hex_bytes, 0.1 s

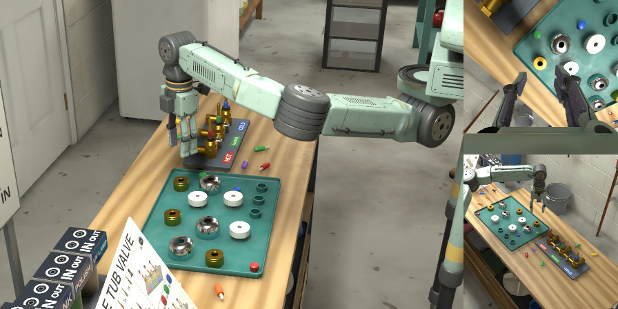R -116 738 1426, 0 100 0, 64 0 -77, 52. Camera 869, 1 47 88, 100 -1 0

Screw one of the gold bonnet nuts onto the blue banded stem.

80B7FF8DA80880F88891D
